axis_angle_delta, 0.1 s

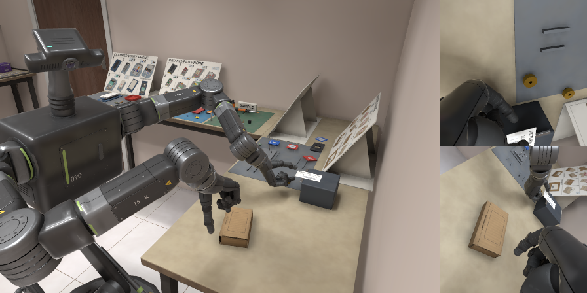R 528 35 154, 20 -2 -98, -5 100 -3, 51, tips 15 2 125, 15 92 125, 6 43 74, -10 40 66, -22 39 59. L 574 466 77, 78 62 -9, 7 6 100, 15, tips 15 -26 125, 15 -67 126, 6 -43 75, -10 -40 66, -21 -39 60. Base. Camera 836 -494 633, -46 78 -43, 86 51 0

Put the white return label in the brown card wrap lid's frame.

right position: 0.0 0.0 0.0; rotation: -0.29 0.96 -0.01 0.1; gripper: 5.1; thumb: 0.0 0.0 0.0; index: 0.0 0.0 0.0; middle: 0.0 0.0 0.0; ring: -0.1 0.0 0.0; little: 0.0 0.0 0.0
left position: 1.2 0.5 0.0; rotation: -0.47 0.34 -0.81 0.3; thumb: 0.0 0.0 -0.1; index: 0.0 0.0 0.0; middle: 0.0 0.0 0.0; ring: -0.1 0.0 0.0; little: 0.0 0.0 0.0
base: 0.0 0.0 0.0
